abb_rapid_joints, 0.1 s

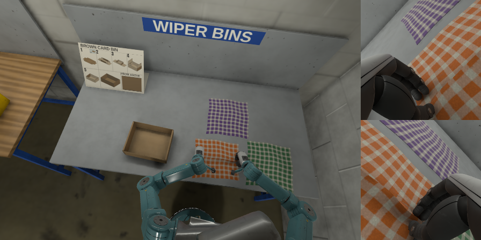R joints 56 34 -67 109 24 -79 62, 513 -116 833, 0 0 -100, 100 10 0, 11, tips 16 37 121, 21 62 123, 4 65 123. L joints 40 25 -50 115 9 -94 59, 489 122 834, 1 0 -100, -100 -10 -1, 17, tips 15 -33 122, 21 -65 124, 4 -66 124. Torso joints 278. Base. Camera 141 211 1978, 44 6 -90, 22 -98 5
T_ROB_R: MoveAbsJ [56.3,33.8,-67.1,109.5,24.3,-79.3,61.7], vmax, fine, tool0;
T_ROB_R: g_MoveTo 11.3;
T_ROB_R: Set_thumb [16.2,37.3,121.1];
T_ROB_R: Set_index [20.6,61.8,123.3];
T_ROB_R: Set_middle [4.3,65.4,123.4];
T_ROB_L: MoveAbsJ [40.0,25.5,-50.4,114.8,9.3,-93.7,58.6], vmax, fine, tool0;
T_ROB_L: g_MoveTo 17.1;
T_ROB_L: Set_thumb [15.4,-33.0,122.3];
T_ROB_L: Set_index [21.2,-64.7,124.5];
T_ROB_L: Set_middle [4.5,-65.6,124.4];
Set_torso [278.5];
Set_base [0.0,0.0,0.0];

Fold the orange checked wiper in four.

T_ROB_R: MoveAbsJ [56.1,33.8,-67.2,109.3,24.1,-79.0,61.8], vmax, fine, tool0;
T_ROB_R: g_MoveTo 10.3;
T_ROB_R: Set_thumb [15.7,36.3,122.2];
T_ROB_R: Set_index [20.6,61.1,123.9];
T_ROB_R: Set_middle [4.3,65.6,124.0];
T_ROB_L: MoveAbsJ [39.8,25.4,-50.6,114.3,9.2,-93.4,58.6], vmax, fine, tool0;
T_ROB_L: g_MoveTo 33.8;
T_ROB_L: Set_thumb [15.3,-20.2,125.3];
T_ROB_L: Set_index [21.1,-70.0,125.5];
T_ROB_L: Set_middle [3.5,-69.7,125.5];
Set_base [0.0,0.1,0.0];
